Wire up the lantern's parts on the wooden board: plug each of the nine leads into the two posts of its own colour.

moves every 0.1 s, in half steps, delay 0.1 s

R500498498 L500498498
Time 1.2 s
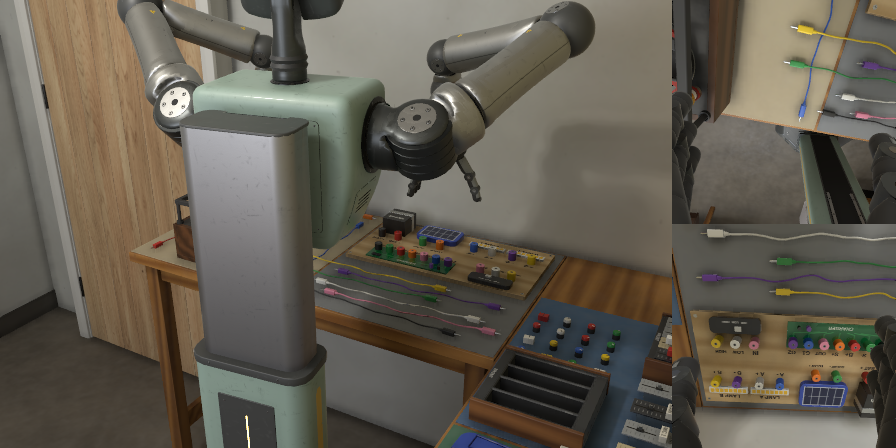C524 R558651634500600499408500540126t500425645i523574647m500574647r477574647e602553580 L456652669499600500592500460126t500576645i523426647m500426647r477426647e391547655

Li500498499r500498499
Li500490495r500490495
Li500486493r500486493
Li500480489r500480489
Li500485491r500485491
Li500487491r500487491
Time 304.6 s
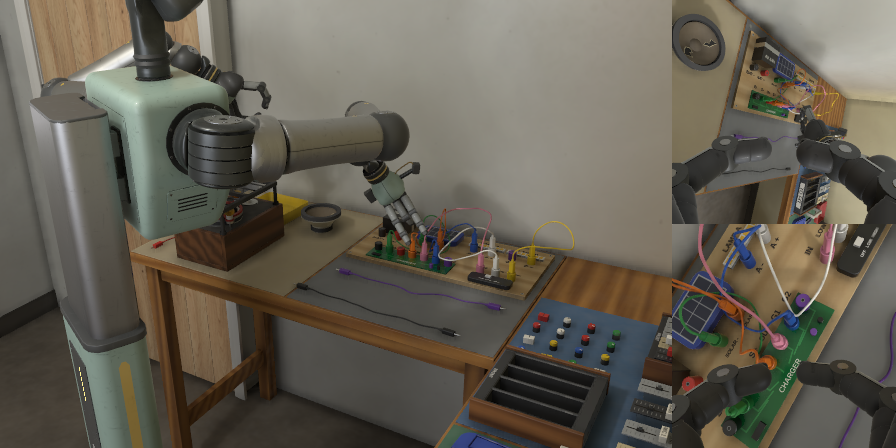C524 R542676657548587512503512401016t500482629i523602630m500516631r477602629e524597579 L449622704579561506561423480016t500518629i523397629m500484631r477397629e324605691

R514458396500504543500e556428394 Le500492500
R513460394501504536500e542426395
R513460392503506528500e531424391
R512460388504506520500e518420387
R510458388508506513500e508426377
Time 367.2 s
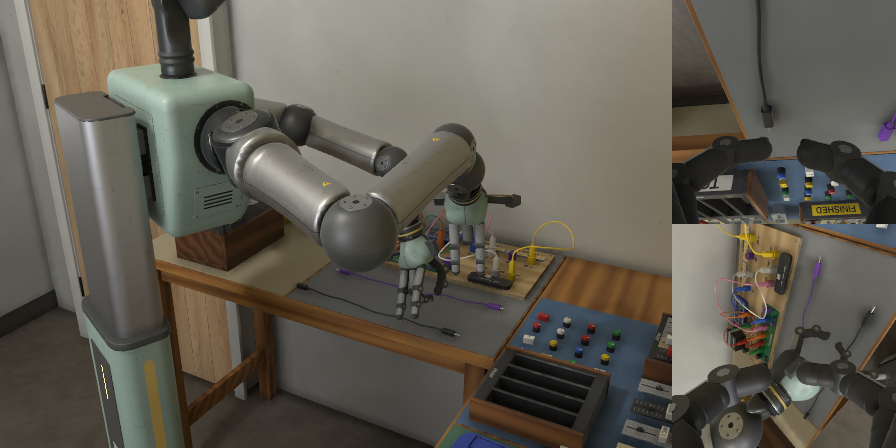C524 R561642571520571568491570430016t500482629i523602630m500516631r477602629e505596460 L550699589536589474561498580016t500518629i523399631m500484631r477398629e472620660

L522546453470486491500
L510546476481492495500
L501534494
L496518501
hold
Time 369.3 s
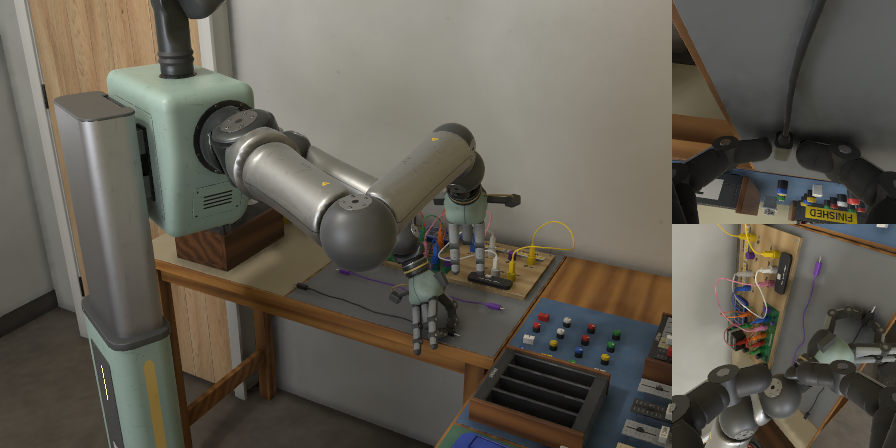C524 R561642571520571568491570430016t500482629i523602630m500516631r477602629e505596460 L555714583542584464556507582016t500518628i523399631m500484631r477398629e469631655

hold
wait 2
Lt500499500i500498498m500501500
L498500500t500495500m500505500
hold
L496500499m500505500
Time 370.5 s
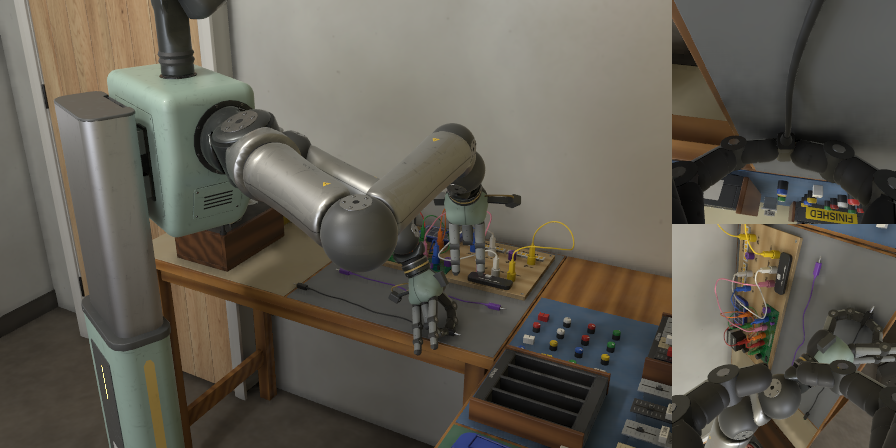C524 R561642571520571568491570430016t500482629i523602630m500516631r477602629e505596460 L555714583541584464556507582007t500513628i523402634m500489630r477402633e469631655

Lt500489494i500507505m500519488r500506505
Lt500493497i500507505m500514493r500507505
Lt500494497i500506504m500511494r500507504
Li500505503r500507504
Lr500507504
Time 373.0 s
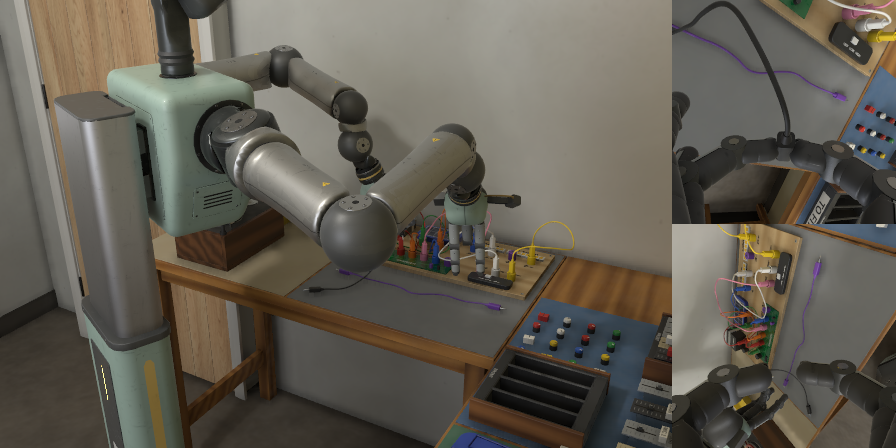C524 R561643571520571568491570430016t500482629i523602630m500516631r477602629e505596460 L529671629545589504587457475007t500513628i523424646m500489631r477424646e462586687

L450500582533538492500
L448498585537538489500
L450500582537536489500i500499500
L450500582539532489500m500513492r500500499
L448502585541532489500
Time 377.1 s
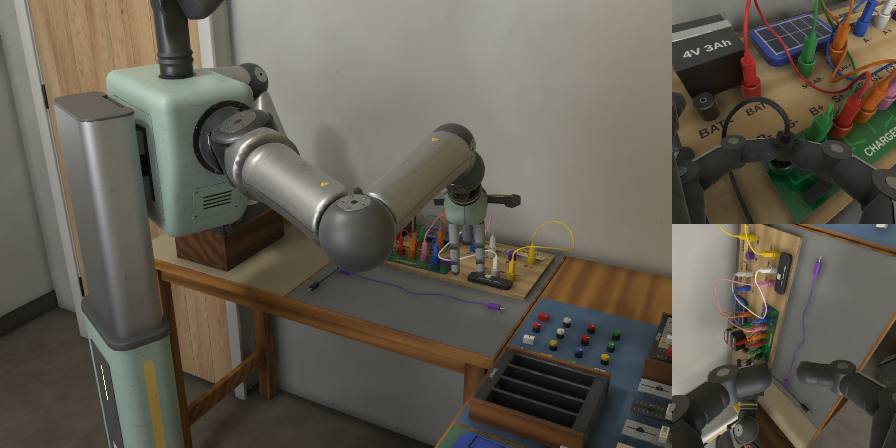C524 R561643571520571568491570430016t500482629i523602630m500516631r477602629e505597460 L522702685578553535540502408006t500513629i523422645m500489631r477422645e440601706

Lm500499500
L498494502t500501500
L500488502t500501500m500499499
L502476502t500504499m500496499
L504468501t500505499
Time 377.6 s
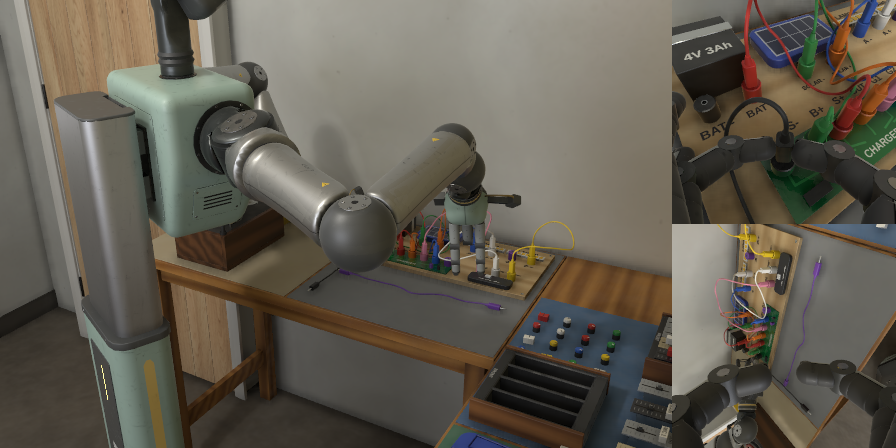C524 R561642571520571568491570430016t500482629i523602630m500516631r477602629e505597460 L522701685578553534540502408011t500515629i523422645m500487632r477422645e439600707

L502476502t500504500
Lt500501501i500488494r500488494
L496498501i500486492r500486492
Li500483489r500483489
Lt500497500i500484488m500502499r500484488
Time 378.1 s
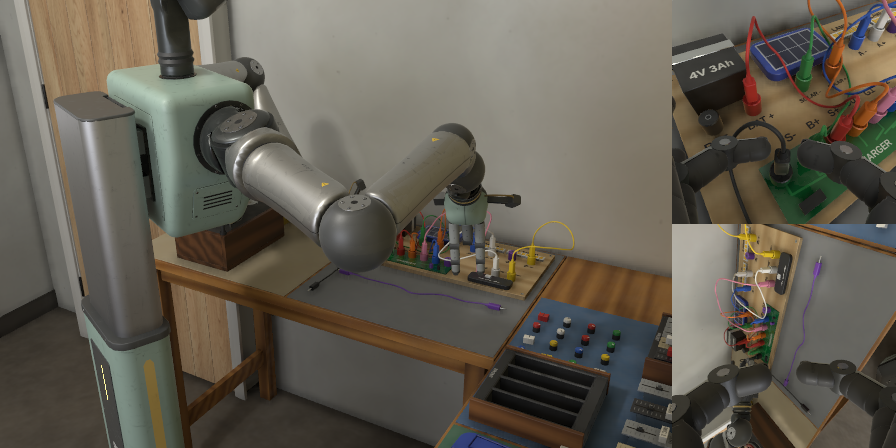C524 R561642571520571568491570430016t500482629i523602630m500516631r477602629e505597460 L523697685578553534540502408017t500518629i523411640m500483631r477411640e437598708

Lt500495500m500505500
L498500500m500505500
Lt500496500m500505500
Lt500497500m500505500
Lt500497500m500505500
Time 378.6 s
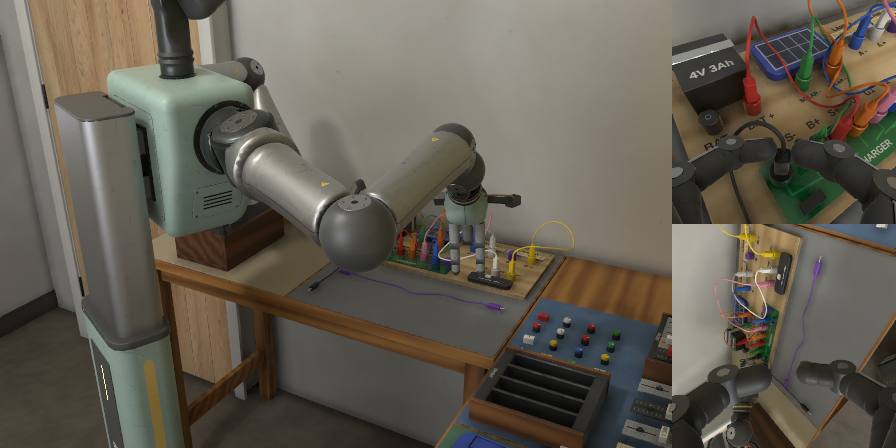C524 R561642571520571568491570430016t500482629i523602630m500516631r477602629e505597460 L523697685578553534540502408007t500513629i523398629m500489631r477398629e437598708

Lt500496500m500505500
Lt500496500m500505500
Lt500496500m500500499
L496500501t500494496i500502502m500511493r500502502
L496502501t500488491i500506505m500521485r500506505
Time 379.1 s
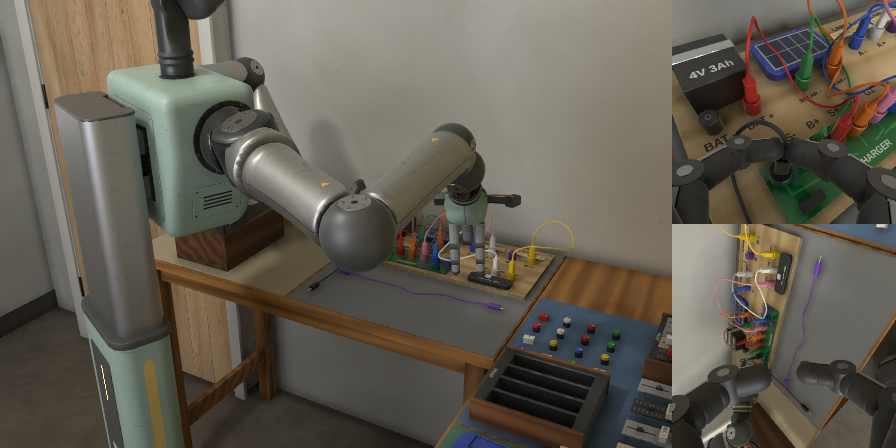C524 R561642571520571568491570430016t500482629i523602630m500516631r477602629e505597460 L523697685578553534540502408001t500510630i523398629m500492632r477397629e437598708

Lt500483486m500529476
L496506501t500483486i500506505m500528476r500506505
L496516499t500485489i500506505m500523481r500506505
L494526499t500488492i500507505m500520486r500506505
L492536501t500490494i500505503m500517490
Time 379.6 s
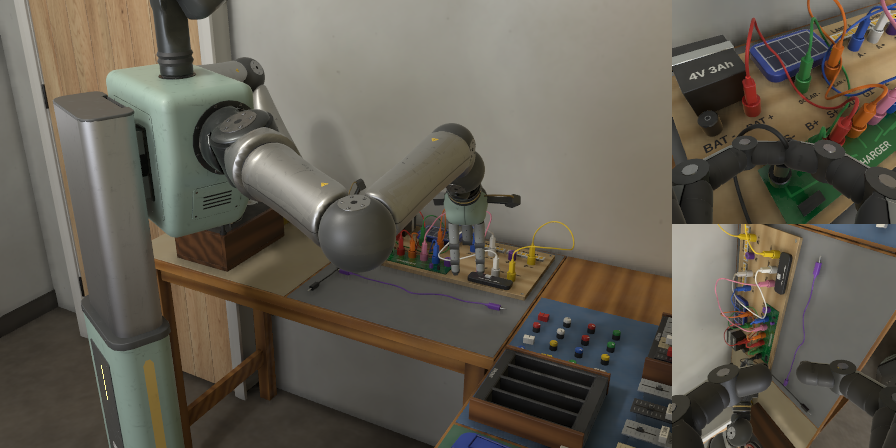C524 R561642571520571568491571430016t500482629i523602630m500516631r477602629e505597460 L523697685578552535540501408000t500508627i523406636m500496628r477405636e438599708

L494538499t500492496i500501501m500514493r500501500e510526490
L489538498t500495498i500501500m500510496r500498498e507524493
L487540496t500497500m500507499e509522492
Lt500499500i500496497m500504500r500500499e509520492
Li500491493r500499499
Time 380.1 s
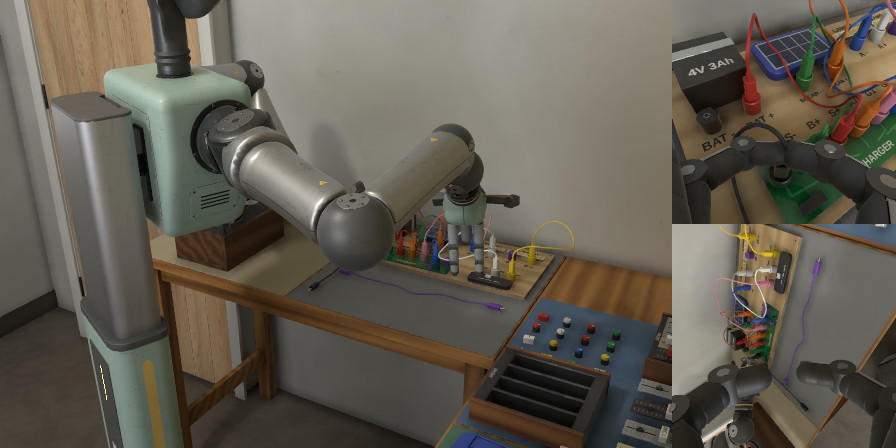C524 R560642571520571568491571430016t500482629i523602630m500516631r477602629e505596461 L523698685578551535540501409000t500508627i523412641m500495627r477407637e438600707

Lt500499501r500498499
L487538496
L487536496i500495496r500498499
L492518499
L496502503
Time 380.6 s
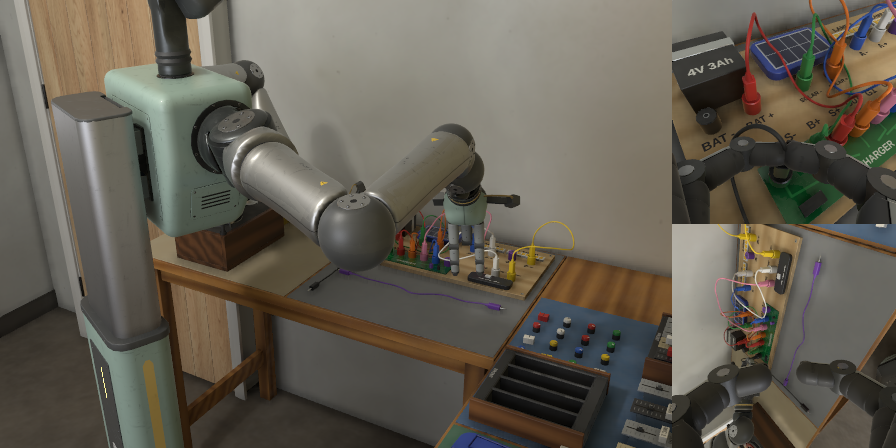C524 R561642571520571568491570430016t500482629i523602630m500516631r477602629e505596460 L523698685578552535540501408000t500508627i523405636m500496627r477404635e437600708

L498500502i500496497r500499499
L500500502
hold
hold
L500498502i500499499
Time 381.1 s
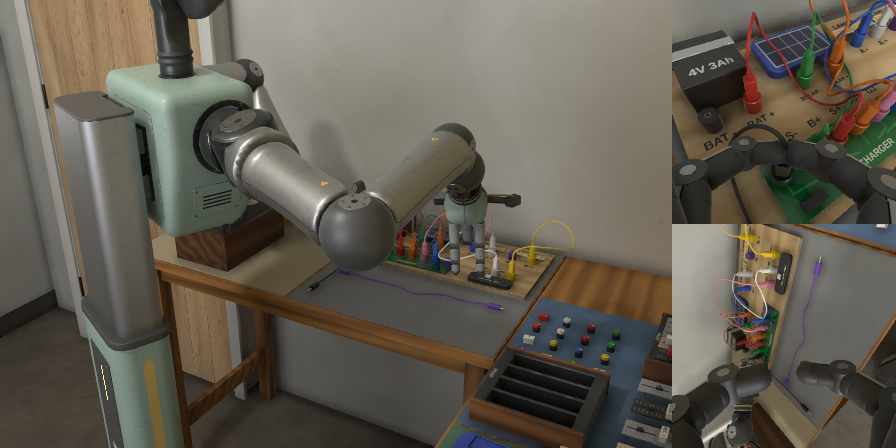C524 R561642571520571568491570430016t500482629i523602630m500516631r477602629e505596460 L523698685578553534540502408000t500509628i523401633m500496629r477404634e437599708

L498496502t500501500i500499499m500500499r500498499
Lt500505500i500497497m500493501r500496497
L496496501t500508501m500489501r500495495
L483490495t500508501m500489501
L465484486i500497498m500493501r500498498
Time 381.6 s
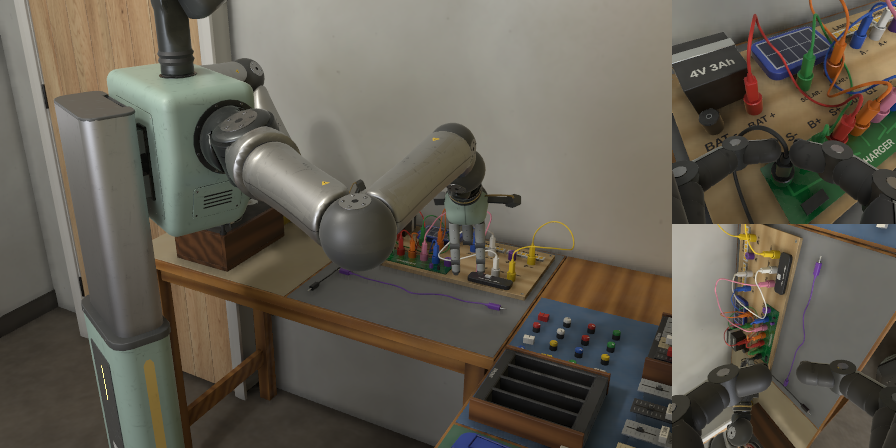C524 R561642571520571568491570430016t500482629i523602630m500516631r477602629e505596460 L522697685578553534540502408011t500515629i523402633m500487630r477401632e437598708

L438478471t500503500r500496496e466506516
L422474461498500502500t500501500i500496496r500496496e444524527
L436482471493500507500e432524529
L466492480486500513500
L479498484483498517500
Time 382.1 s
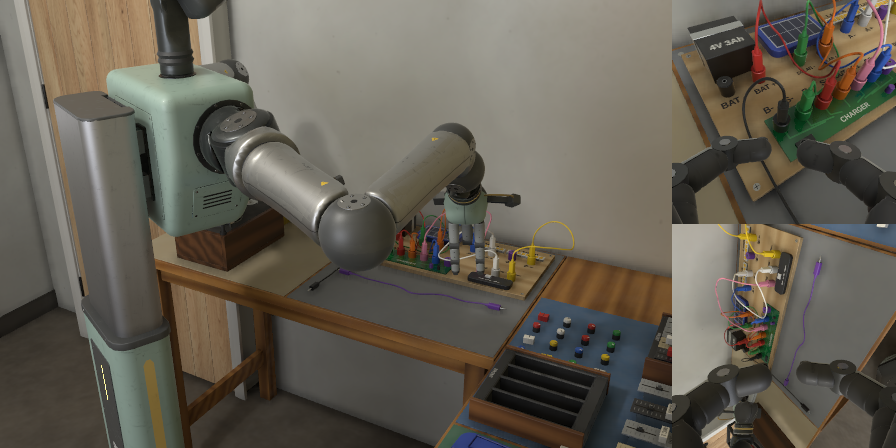C524 R561642571520571568491570430016t500482629i523602630m500516631r477602629e505596460 L508692677574559532540499408017t500518629i523398630m500484631r477401633e422601715

L481496487484498521500
L480494489486498521500r500496496
L477498486482496524500e506498499
L476500478477494529500e539476493
L477500474474492533500e552468486
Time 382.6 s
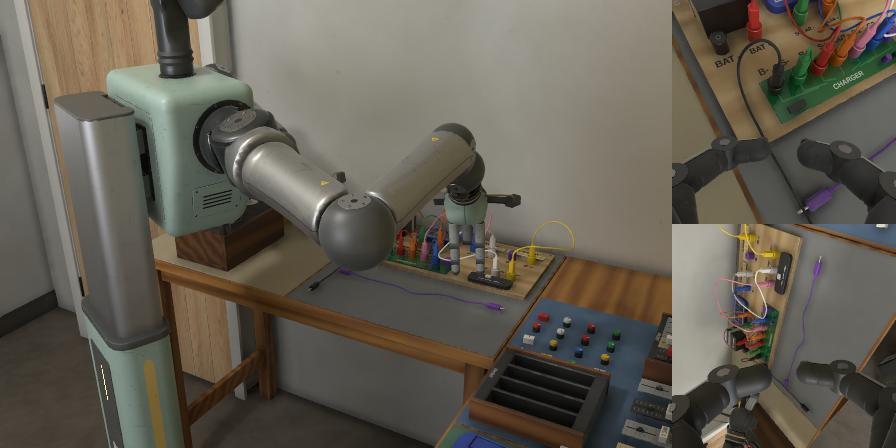C524 R561642571520571568491570430016t500482629i523602630m500516631r477602629e505596460 L502692672560577522544491410017t500518629i523398629m500484631r477402633e418602716

L476502470472488538500r500496496
L472506458465482543500
L466508447460478548500
L463510440460474550500e557486475
L462512436462472550500r500496496e554496474
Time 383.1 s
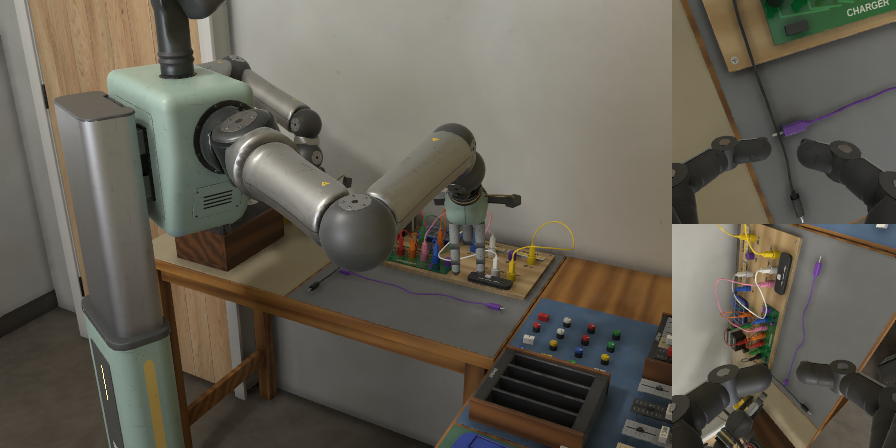C524 R561642571520571568491570430016t500482629i523602630m500516631r477602629e505596460 L494694660522598500564485424017t500518629i523398629m500484631r477402633e432597711

L464514435464472547500e546508475
L464518437464474547500e538526477
L467522443462476550500r500494494e538538475
L470530447463480552500
L478540459468486547500
